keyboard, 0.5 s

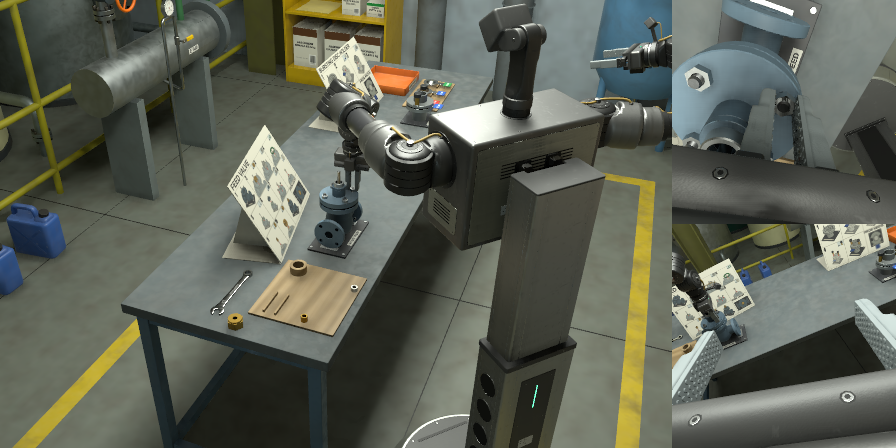R 750 724 1936, -79 29 54, 57 4 82, 110. L 48 1138 1938, 0 100 0, 95 0 -31, 16. Base. Camera 2118, 0 55 83, 100 0 0

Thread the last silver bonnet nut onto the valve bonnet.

L> w1 e59 x16
